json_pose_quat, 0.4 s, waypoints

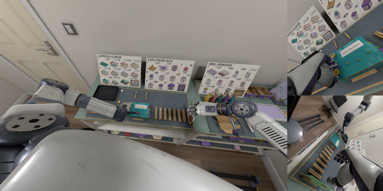R 468 -189 222, 35 7 -93, -25 97 -2, 60, tips 15 9 125, 21 84 125, 4 84 125, -12 85 122, -27 87 109. L 385 256 68, 0 1 -100, -94 -34 0, 18, tips 15 -30 124, 24 -62 125, 6 -63 125, -10 -41 59, -21 -40 53. Base. Head 21 55. Camera 117 26 770, 54 20 -82, 36 -93 0
{"right": {"position": [0.468, -0.189, 0.222], "rotation": [0.182, -0.127, 0.975, 0.011], "gripper": 0.060, "thumb": [0.015, 0.009, 0.125], "index": [0.021, 0.084, 0.125], "middle": [0.004, 0.084, 0.125], "ring": [-0.012, 0.085, 0.122], "little": [-0.027, 0.087, 0.109]}, "left": {"position": [0.385, 0.256, 0.068], "rotation": [0.003, -0.818, 0.576, 0.002], "gripper": 0.018, "thumb": [0.015, -0.030, 0.124], "index": [0.024, -0.062, 0.125], "middle": [0.006, -0.063, 0.125], "ring": [-0.010, -0.041, 0.059], "little": [-0.021, -0.040, 0.053]}, "base": [0.000, 0.000, 0.000], "head": [0.364, 0.958]}

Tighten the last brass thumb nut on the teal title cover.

{"right": {"gripper": 0.059, "middle": [0.004, 0.084, 0.126]}, "left": {"position": [0.386, 0.255, 0.068], "rotation": [0.001, -0.477, 0.879, 0.000], "gripper": 0.004, "thumb": [0.016, -0.046, 0.119], "index": [0.023, -0.055, 0.123], "middle": [0.006, -0.058, 0.123], "ring": [-0.010, -0.042, 0.056], "little": [-0.021, -0.041, 0.052]}, "base": [0.000, 0.000, -0.001], "head": [0.363, 0.958]}
